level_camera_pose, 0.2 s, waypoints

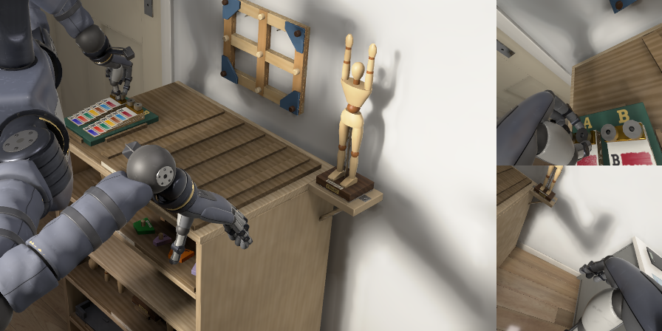R -40 852 1113, 0 100 0, 84 0 55, 96, tips 15 -12 123, 21 106 124, 4 106 125, -13 107 122, -28 104 102. L -306 1030 2018, 0 100 0, -43 0 -90, 7, tips 15 -30 124, 16 -61 125, 6 -44 71, -10 -40 63, -21 -39 57. Base. Camera 1109, 2 53 85, 100 -4 0
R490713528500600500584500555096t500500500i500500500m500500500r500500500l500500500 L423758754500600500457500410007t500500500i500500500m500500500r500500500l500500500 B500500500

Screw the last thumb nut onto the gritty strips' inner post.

R490713528500600499584500555096 L423758754500600500403500477000t502479493i503517494m500500495r500500496l500499496 B501500500
